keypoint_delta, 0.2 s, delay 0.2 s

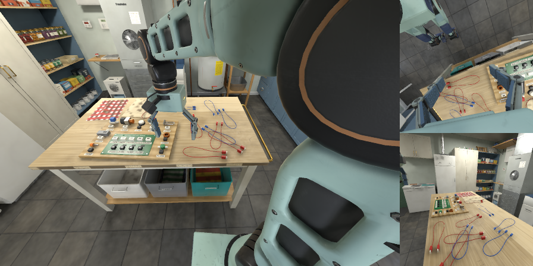R -89 340 357, 3 100 0, -99 3 13, 122. Base. Camera 678, 0 68 74, 100 0 0

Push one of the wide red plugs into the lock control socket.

R528549545461488478613505510
